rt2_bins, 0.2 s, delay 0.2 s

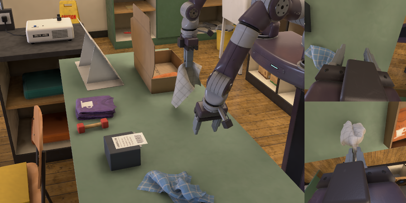R 419 -158 225, 0 0 -100, 0 -100 0, 12. L 488 226 141, 0 -38 -93, -100 0 0, 59. Base. Camera 928 1230 815, -22 -86 -47, -97 25 -1

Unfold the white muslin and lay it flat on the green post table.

0 128 128 128 128 128 128 230 128 128 128 128 128 128 95 126 81 128
